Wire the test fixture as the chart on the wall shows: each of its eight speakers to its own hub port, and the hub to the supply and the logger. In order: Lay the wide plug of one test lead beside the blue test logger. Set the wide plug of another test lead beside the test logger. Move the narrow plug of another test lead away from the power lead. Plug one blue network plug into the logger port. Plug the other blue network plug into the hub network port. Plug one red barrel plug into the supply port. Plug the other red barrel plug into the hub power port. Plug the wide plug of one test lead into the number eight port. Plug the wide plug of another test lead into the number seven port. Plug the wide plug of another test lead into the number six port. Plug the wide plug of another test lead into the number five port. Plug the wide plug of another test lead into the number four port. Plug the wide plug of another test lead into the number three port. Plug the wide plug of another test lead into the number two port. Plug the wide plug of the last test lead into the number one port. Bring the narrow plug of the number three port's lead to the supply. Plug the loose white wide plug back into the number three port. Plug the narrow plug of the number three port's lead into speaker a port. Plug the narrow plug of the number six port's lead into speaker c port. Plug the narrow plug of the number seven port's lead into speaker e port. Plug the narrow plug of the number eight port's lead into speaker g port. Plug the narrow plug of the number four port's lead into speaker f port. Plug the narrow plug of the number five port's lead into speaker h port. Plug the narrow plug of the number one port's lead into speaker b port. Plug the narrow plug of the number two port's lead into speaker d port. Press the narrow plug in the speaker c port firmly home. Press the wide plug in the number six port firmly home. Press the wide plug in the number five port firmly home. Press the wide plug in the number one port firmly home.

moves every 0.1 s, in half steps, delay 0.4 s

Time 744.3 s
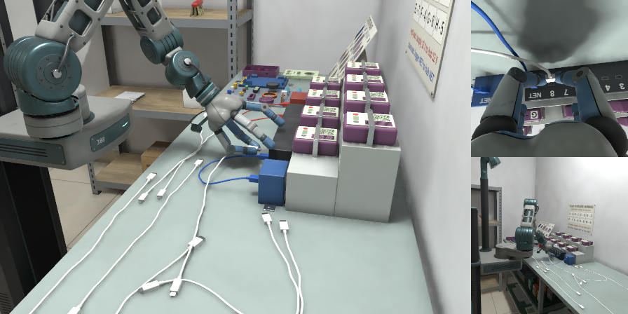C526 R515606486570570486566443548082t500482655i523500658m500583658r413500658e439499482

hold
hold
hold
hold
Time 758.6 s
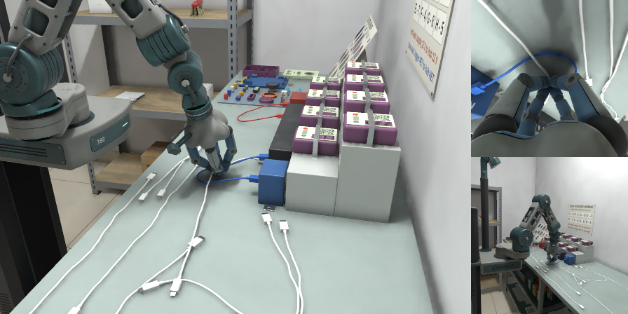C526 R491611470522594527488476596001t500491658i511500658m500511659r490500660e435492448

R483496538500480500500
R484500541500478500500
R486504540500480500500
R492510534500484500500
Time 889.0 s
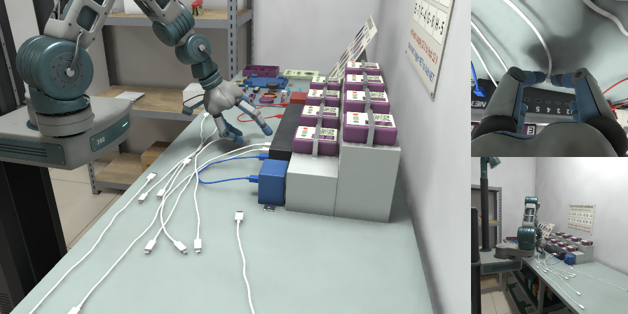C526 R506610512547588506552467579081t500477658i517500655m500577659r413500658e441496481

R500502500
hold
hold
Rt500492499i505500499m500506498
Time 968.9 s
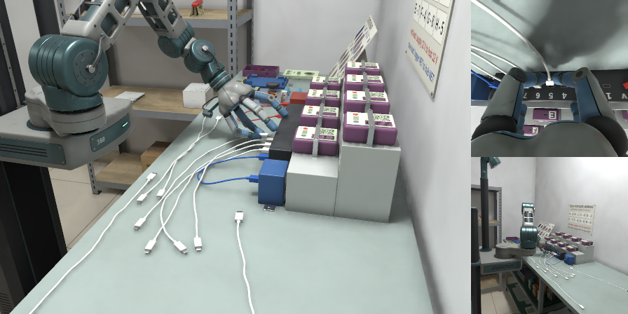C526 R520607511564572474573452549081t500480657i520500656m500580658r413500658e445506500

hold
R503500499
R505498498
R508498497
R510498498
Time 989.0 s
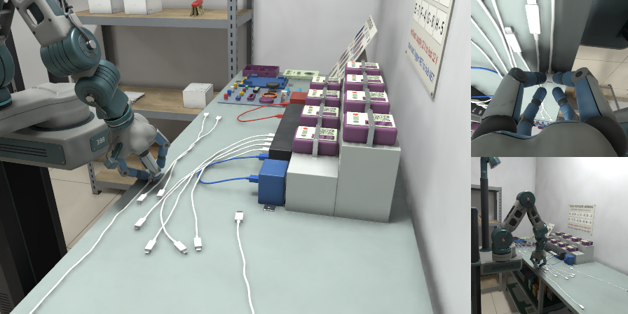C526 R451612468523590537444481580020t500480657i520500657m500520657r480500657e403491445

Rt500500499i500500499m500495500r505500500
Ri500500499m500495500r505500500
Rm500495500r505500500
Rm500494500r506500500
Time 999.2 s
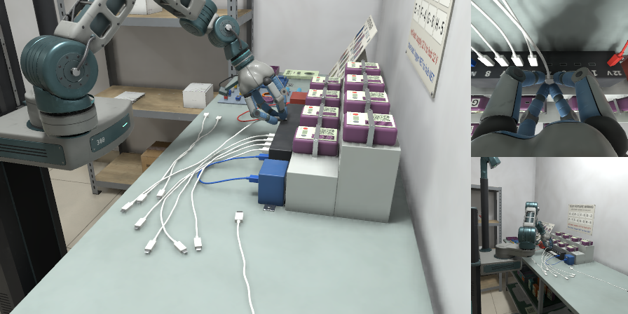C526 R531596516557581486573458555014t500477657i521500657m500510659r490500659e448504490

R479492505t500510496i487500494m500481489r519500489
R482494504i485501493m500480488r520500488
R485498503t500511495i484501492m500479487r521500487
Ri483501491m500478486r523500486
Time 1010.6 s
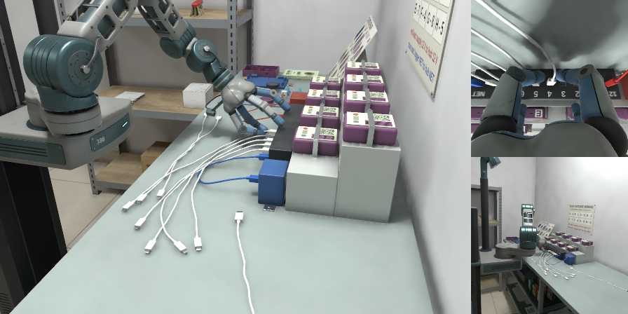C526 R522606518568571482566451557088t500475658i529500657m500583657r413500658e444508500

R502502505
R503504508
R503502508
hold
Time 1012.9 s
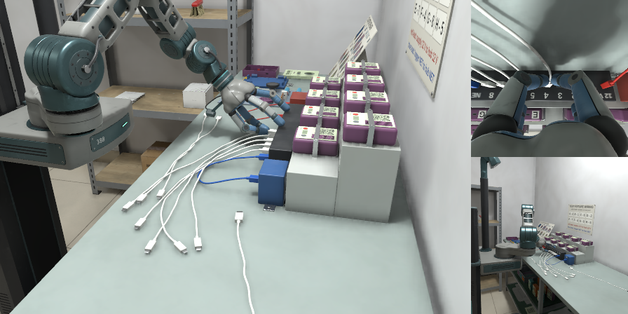C526 R522607519568571483566450557078t500486657i516500658m500583657r413500658e445509501

R516498490i491500496
R521498490t500504500i491500496
R522498491t500506498i491500495
R520500492t500507497i491500495
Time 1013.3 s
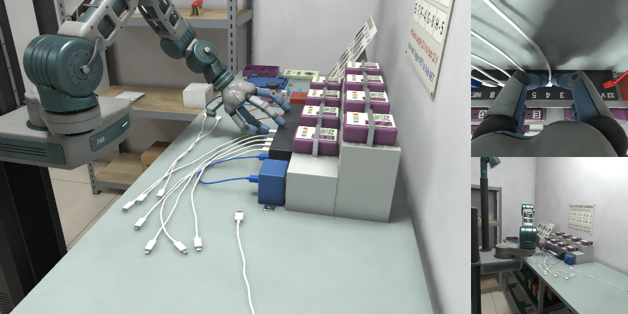C526 R523607518568571483566451557079t500485658i515500658m500583657r413500658e445508500

hold
Rt500502497i501500500
Rt500503496
Rt500504496
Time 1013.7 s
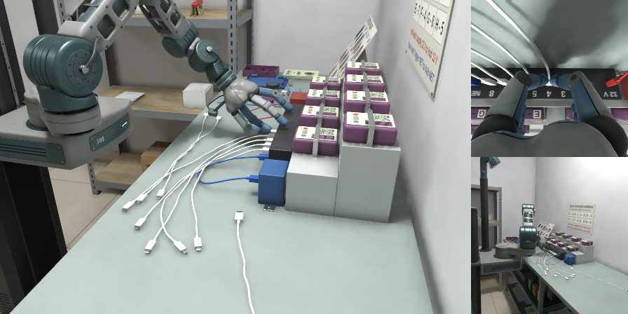C526 R524606517568572483566451557079t500485659i514500658m500583657r413500658e446508499

Rt500506496i499500501
R510502494t500508497i497500501
R507502495t500510498i496500501
R504502497
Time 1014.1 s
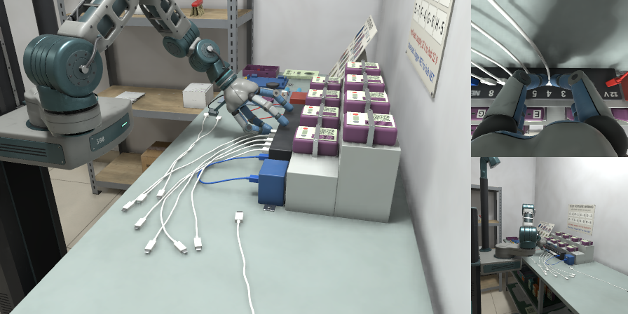C526 R524606517568572483566451557079t500484657i515500657m500583657r413500658e446508499

R503502499
R501504498
R500504500
hold
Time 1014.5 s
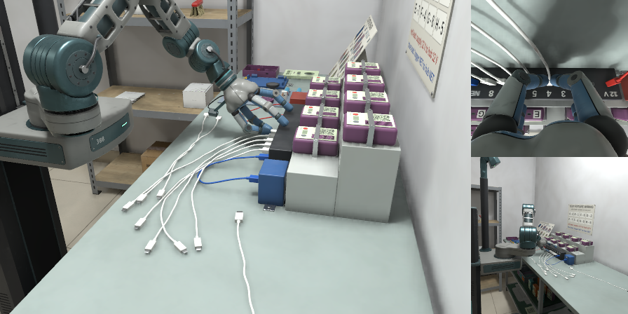C526 R524606517568571483566451557078t500486658i514500659m500583657r413500658e445508499

hold
Rt500490498i507500500
hold
Rt500490498i507500500
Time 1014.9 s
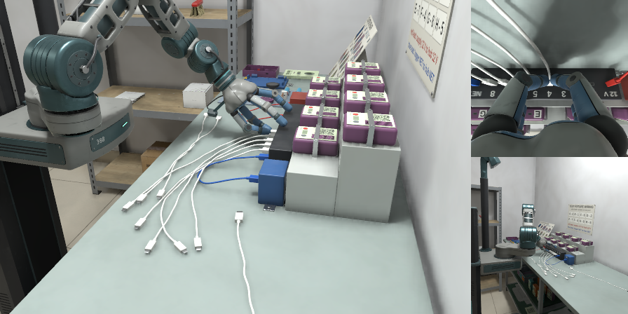C526 R524606517568571483566450557077t500487658i515500660m500583657r413500658e445508499

Rt500490500i506500500
Rt500496502i503500499
Rt500500502
hold
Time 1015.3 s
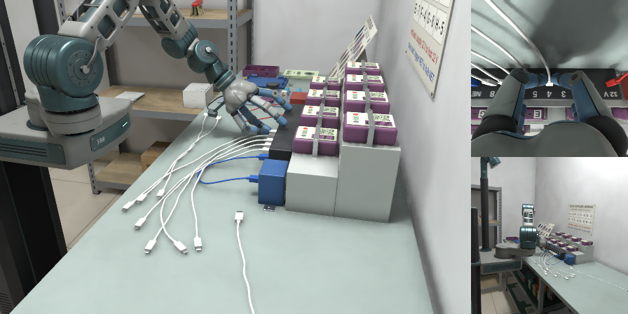C526 R524606517568571483566450557083t500480656i519500659m500583657r413500658e445508499

Ri501500499
Rt500501500
hold
hold
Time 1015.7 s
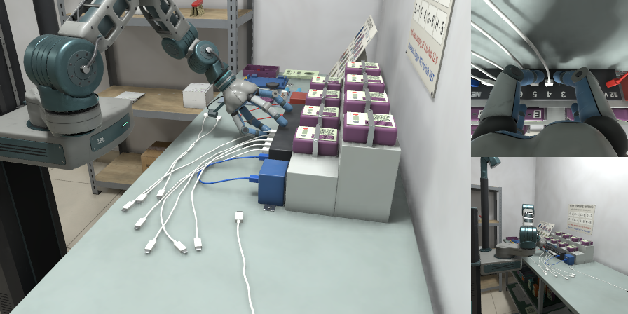C526 R524606517568571483566450557089t500475657i524500659m500583657r413500658e445508500

R498494499
R496486500e490498493
R496478500501500507500
R498470499503500515500
R505468498508500529500
R511466497510500541500
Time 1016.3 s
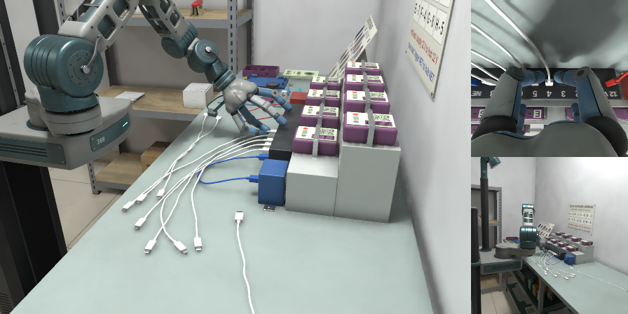C526 R523605517568571483566451557088t500476657i524500658m500583657r413500658e444508499

R514466498512500547500
R516468499512500547500
R513476497509500536500
R508484497506500523500
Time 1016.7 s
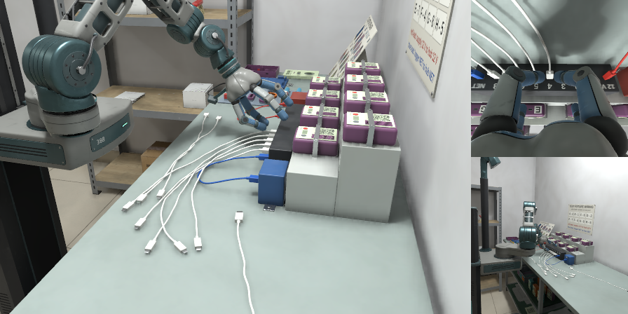C526 R523600517557581485573459555088t500476657i524500658m500583657r413500658e445503494

R503492499503500513500
R503498499502500505500
hold
hold
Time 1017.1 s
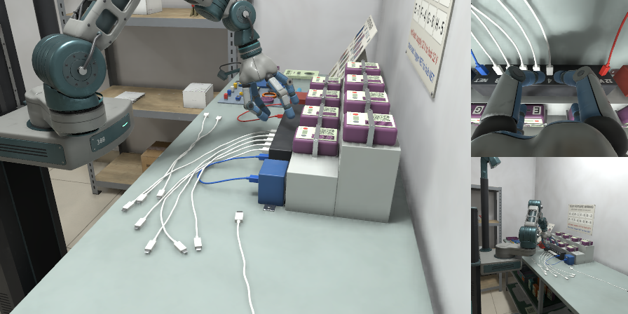C526 R525594517532594491582478553088t500476657i524500658m500583657r413500658e452500487

R495498484501496498500m500494500r505500500
R490498466501492498500m500488500r511500500
R483496442501486498500m500488500r511500500
R477498426498478499500m500488500r511500500
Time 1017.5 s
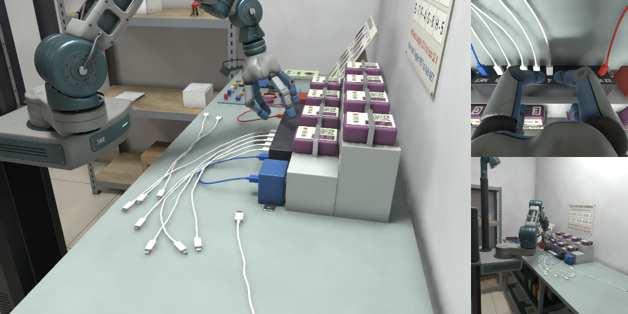C526 R526594517528596492583480553088t500476657i524500658m500583657r413500658e454500486

R472498418499470497500m500488500r511500499
R469498419499466497500m500488500r511500500
R469500421501462498500m500488500r511500500
R471500425501462498500m500488500r512500500e454488441
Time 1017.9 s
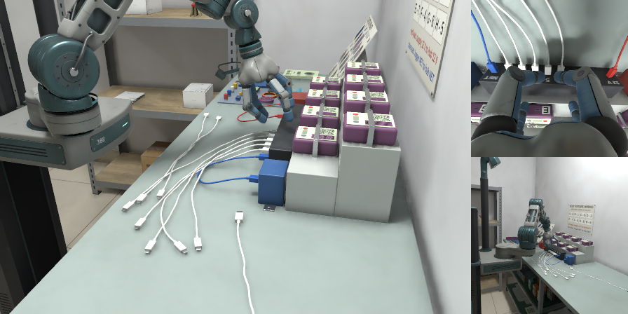C526 R523593508530595495578479559077t500476657i524500658m500572657r424500658e451498481

R472500423501462498500m500488500r512500500
R469500424501462498500m500488500r512500500
R469500424501462498500m500488500r512500500
R471500425502462496500m500488500r512500500
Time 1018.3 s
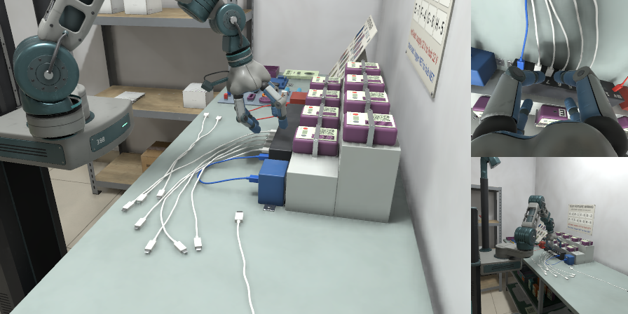C526 R516593489532595504557478579061t500476657i524500658m500556657r439500658e439492464

R472498423502462496500m500488500r512500500
R472500423501462498500m500488500r513500500
R470500422503462499500m500488500r513500500
R470500422503462499500m500495500r513500500
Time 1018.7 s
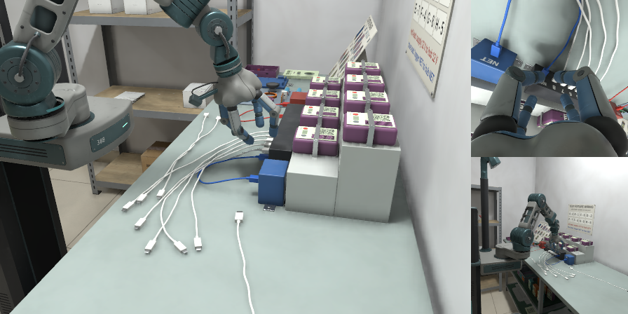C526 R510593473532594513531476592046t500476657i524500658m500541658r453500658e431490453

R472500423504460497500m500495500r511500500
R471502425503460499500m500496500r506500500
R471502425503462499500t500502500i497500499m500497499r502500499
R471500425503462499500t500500501i500500499m500498500r502500500
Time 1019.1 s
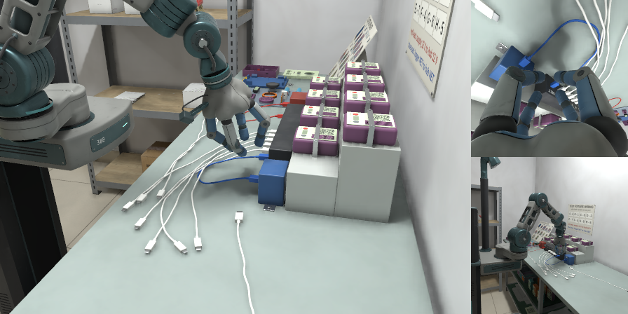C526 R503593457528593523504475597033t500476657i524500658m500528658r468500658e427491444

R476500425504462497500t500499500e500528448
R483502428503462499500t500499500i501500500r501500500
R501502440503462499500
R525506455503462499500
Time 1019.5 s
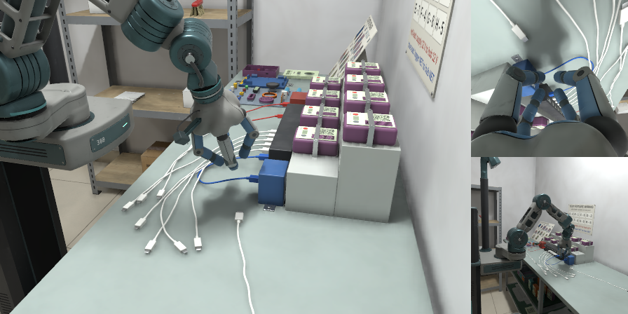C526 R497593441521592532476473593029t500476658i523500657m500525657r474500657e426494434

R537520472503464499500
R538532483503468499500
R526536493503476499500
R514534498500486500500
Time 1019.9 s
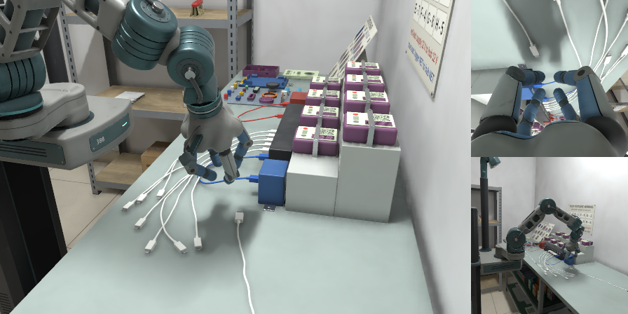C526 R497594428512591539450471582030t500475658i524500657m500524658r476500658e432501423

R504520500
hold
R500500500500500500500
hold
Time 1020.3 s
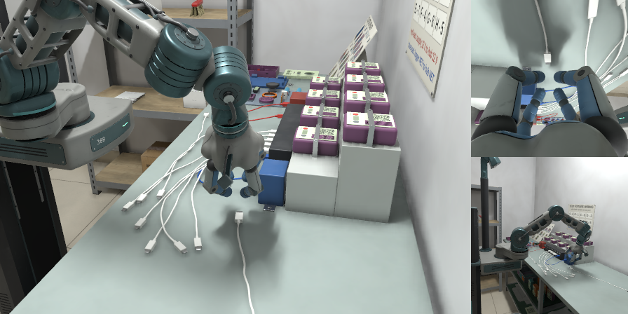C526 R502601426504590542436470571030t500475658i524500657m500524658r476500657e442510419

hold
R500504500499500497500
R501512498499500493500
R501524498498498490500
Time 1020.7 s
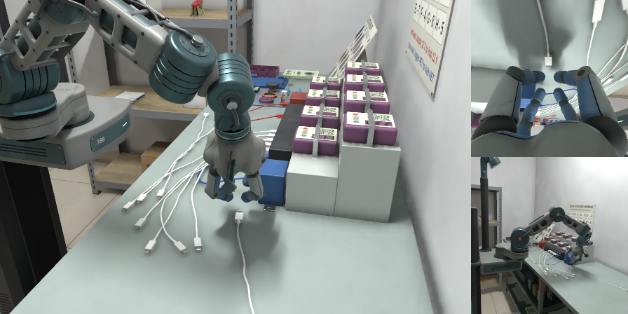C526 R502602426504591542435470570030t500475658i524500657m500524658r476500657e443510419

R501532498499498488500
R501534498500498491500
R502532496499500493500
R503526499
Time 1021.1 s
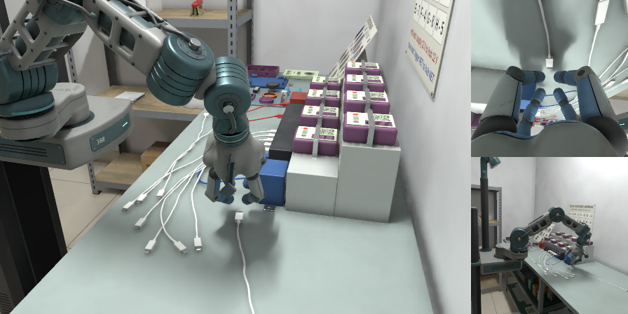C526 R502603426507591542434473570030t500475658i524500657m500524658r476500657e442511419

R500518500
R500510500
R500504500
hold
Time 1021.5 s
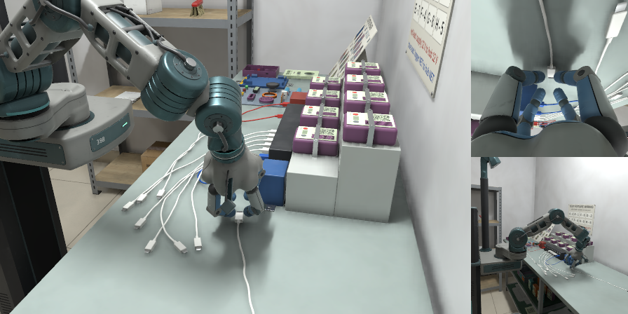C526 R503610425512590542432477569030t500475658i524500657m500524658r476500657e441513418

hold
R500500500t500505500i496500500m500495500r505500500
hold
Rt500505500i496500500m500495500r505500500
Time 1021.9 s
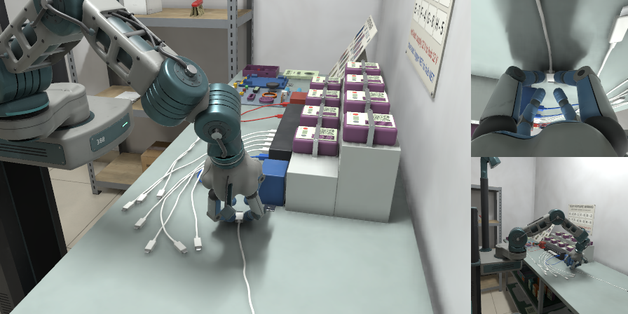C526 R503612425512590541432477570030t500475658i524500657m500524658r476500657e441514418

Rt500505500i496500500m500494500r505500500
Rt500505500i496500500m500495500r505500500
Rt500505500i496500500m500494500r505500500
Rt500506500i495500500m500494500r505500500
Rt500500499i495500500m500494500r505500500
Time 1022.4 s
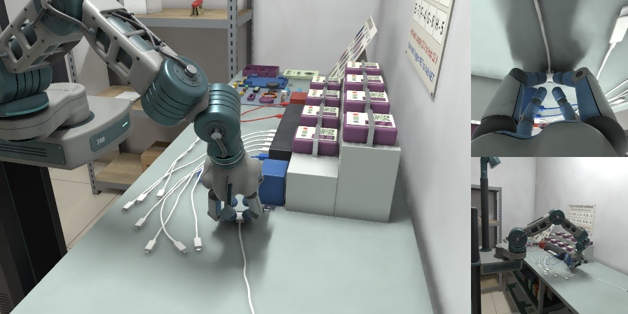C526 R503612425512590541432477570020t500480658i521500657m500520658r480500658e441514418

Ri500500499m500494500r505500500
Ri500500499m500494499r506500499
Rr507500499
Rt500503499i495500498m500494497r505500497
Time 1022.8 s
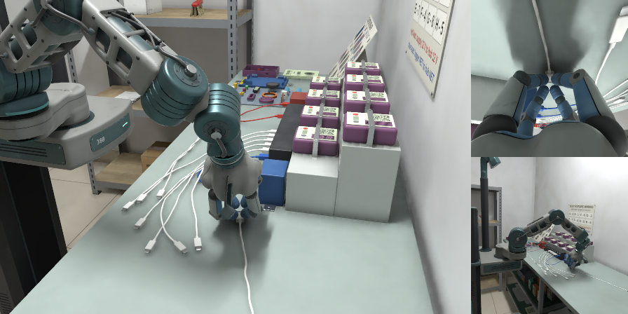C526 R503612425512590541432477570008t500485659i517500658m500512658r487500658e441514418

Rt500506497i490500496m500490494r509500494
Rt500509495i486500493m500485491r513500491
Rt500509496i486500494m500486492
Rt500507497i490500496m500491495r509500495
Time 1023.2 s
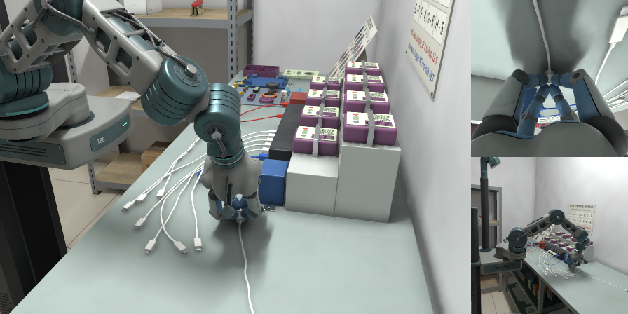C526 R503612425512590541432477570008t500483658i517500657m500510659r489500659e441514418

Rt500505498i493500497m500494496r506500497
Rm500494497
hold
Rt500504498i495500497m500495497r504500497
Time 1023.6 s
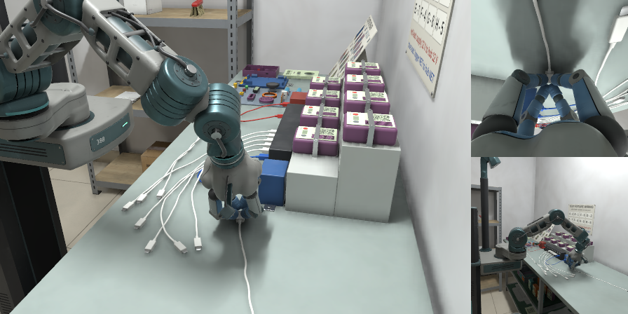C526 R503612425512590541432477570006t500484657i517500657m500508658r490500657e441514418

R500500500500500496500t500499499i500500499m500503499r497500499
R500500500499500493500t500494500i506500500m500512500r490500500
R498500499499500493500t500492500i508500500m500514500r488500500
hold
R500500500
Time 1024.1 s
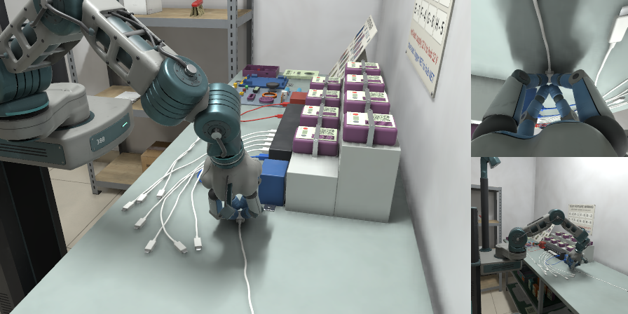C526 R503612425513590541432478570008t500483657i517500657m500510658r488500657e441514418

Ri501500500
hold
hold
Rt500505500i495500500m500495500r504500500
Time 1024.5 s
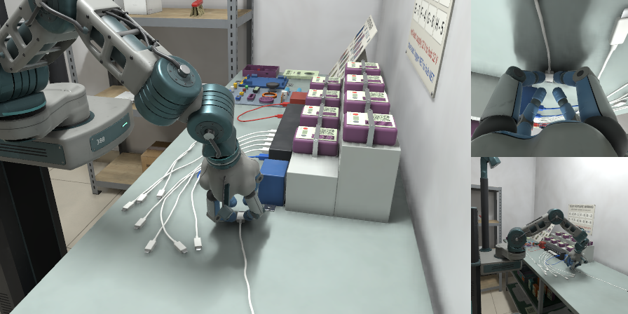C526 R503612425516590541431480570029t500475657i524500657m500524658r476500657e439514418

hold
Rt500505500i495500500m500495500r504500500
Rt500505500i495500500m500494500r504500500
Rt500505500i495500500m500495500r504500500
Rt500505500i495500500m500494500r504500500
Rt500500499i495500500m500494500r504500500
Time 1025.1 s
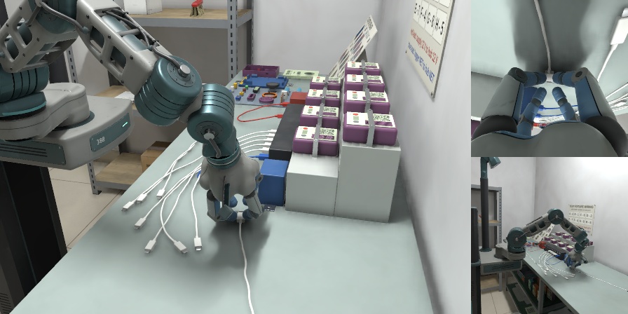C526 R503612425516590541431480570020t500480657i520500657m500519658r479500657e439514418

Rt500500499i500500499m500494499r505500500
Ri500500499m500494499r505500500
Rm500495500r505500500
Rr505500500
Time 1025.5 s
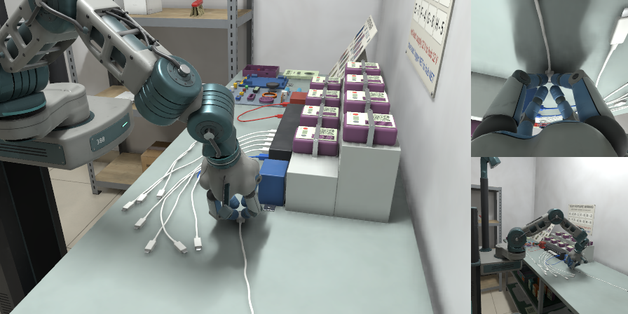C526 R503612425516590541431480570011t500483658i516500658m500513658r484500657e439514418

Rr506500499
Rr507500499
Rt500503499i495500498m500493496r507500496
Rt500506497i491500496m500488493r511500493
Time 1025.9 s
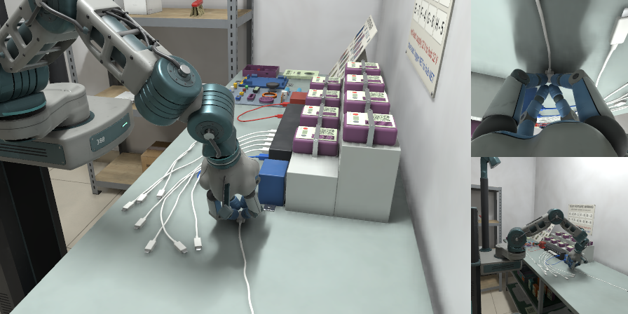C526 R503612425516590541431480570008t500483657i516500657m500509658r487500658e439514418

Rt500508496i487500494m500485491r514500491
hold
hold
R500496500
R500492500
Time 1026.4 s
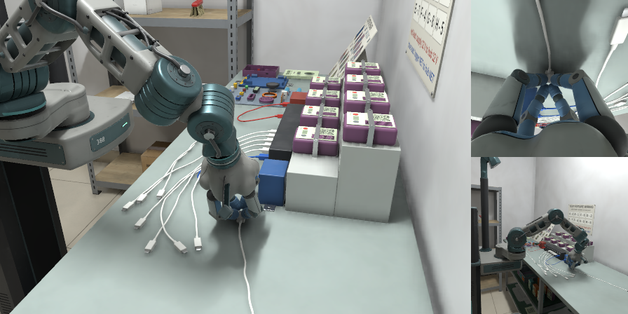C526 R503612425516590541431480570006t500483657i516500657m500508658r489500658e439514418

R500482500
R499474502
R490464511500502500500
R480460521501504503500
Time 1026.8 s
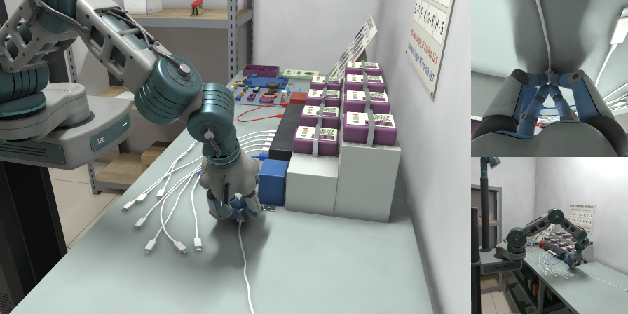C526 R503612425516590541431480570006t500483657i516500658m500508658r489500658e439513418

R463464537501508507500
R451472551499512511500
R443476559501516512500
R439478563501516512500
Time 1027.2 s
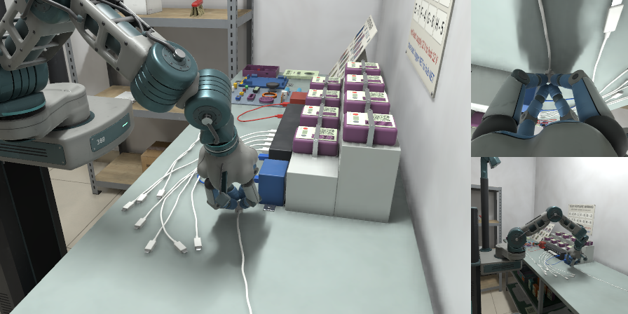C526 R501606427516590541432480571006t500483657i516500658m500508658r489500658e437510419

R440482564501514512500
R449484568502512510500
R464488574503510508500e467480537
R480494579502506505500
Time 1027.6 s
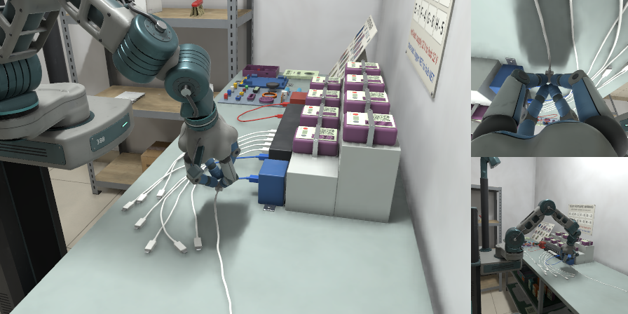C526 R491600438514591539441476577006t500483657i516500658m500508658r489500658e429501427

R494498587
R505500590
R508502590
R508500590
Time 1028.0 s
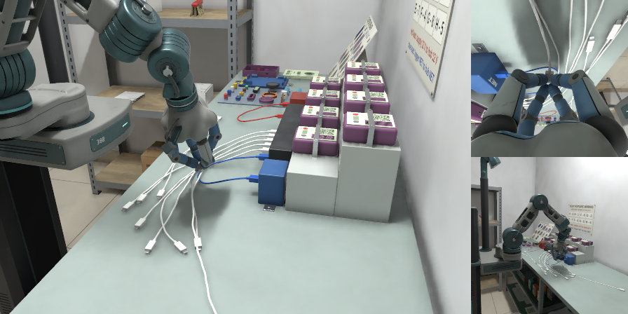C526 R481597453512591539449472582005t500483657i516500658m500508658r489500658e420494435

R507502591
R509502592
R507502591
R508500590
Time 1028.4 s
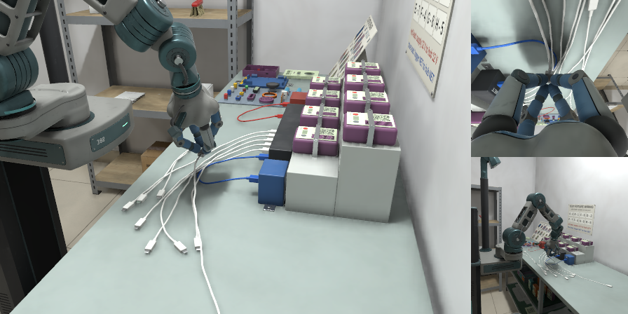C526 R482597472511591539450472582005t500483657i516500658m500508658r489500658e421492443

R508500590e517506538
R510500590500502500500e516508539
R513502590500506500500
R518502588500512500500
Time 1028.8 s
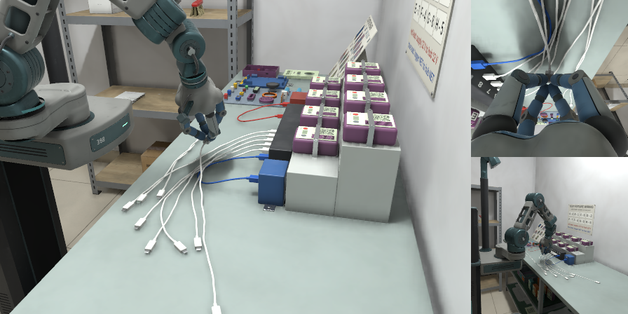C526 R484598494511591539450472582005t500483657i516500658m500508658r489500658e426491453

R526502585497522501500
R532500586496530500500
R536500584496534500500
R538500584497534501500
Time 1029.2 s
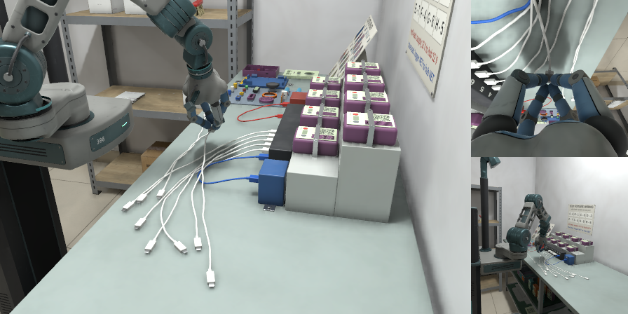C526 R487598513513592538454472584005t500483657i516500658m500508658r489500658e430493462

R539500583497534501500
R538500580496534503500e530528560
R539494569496536503500
R540486554496536503500
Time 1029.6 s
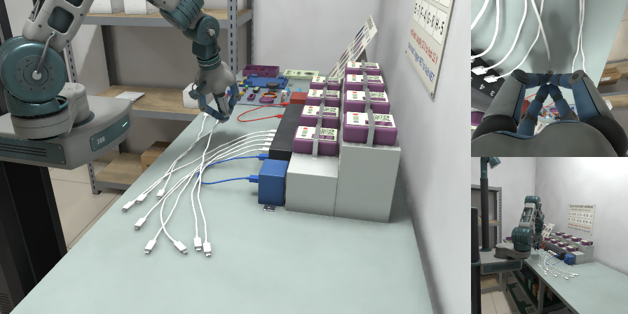C526 R493598528519593532472474592005t500483657i516500658m500508658r489500658e435494470

R544476520496536503500
R545466491495536504500
R541464472495538504500
R537470467495538504500
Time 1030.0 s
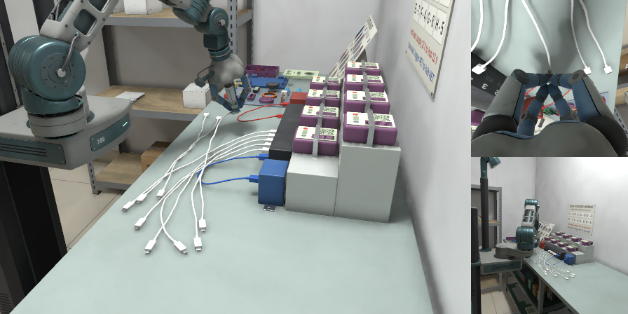C526 R503597545524594523500476597005t500483657i516500658m500508658r489500658e443500485

R531480471496538507500
R528486476496538507500
R526492475496536507500
R525492477498536508500
